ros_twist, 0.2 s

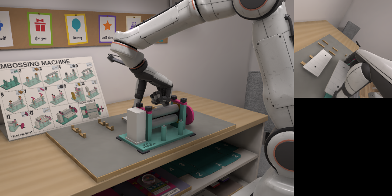R 576 9 93, 0 -1 -100, 1 -100 1, 100, tips 21 -16 175, 22 148 176, 9 62 104, -14 55 90, -30 55 82. Base. Camera -160 634 415, 75 -61 -27, -63 -78 2

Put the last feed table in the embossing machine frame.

twist: {linear: {x: 0.000, y: 0.000, z: 0.000}, angular: {x: 0.00, y: 0.00, z: 0.00}}
gripper: {position: 0.100}
thumb: {thumb_x: 0.000, thumb_y: 0.000, thumb_z: 0.000}
index: {index_x: 0.000, index_y: 0.000, index_z: 0.000}
middle: {middle_x: 0.000, middle_y: 0.000, middle_z: 0.000}
ring: {ring_x: -0.001, ring_y: 0.005, ring_z: 0.010}
little: {little_x: 0.002, little_y: 0.001, little_z: 0.005}
cmd_vel: {linear: {x: 0.000, y: 0.000}, angular: {z: 0.00}}
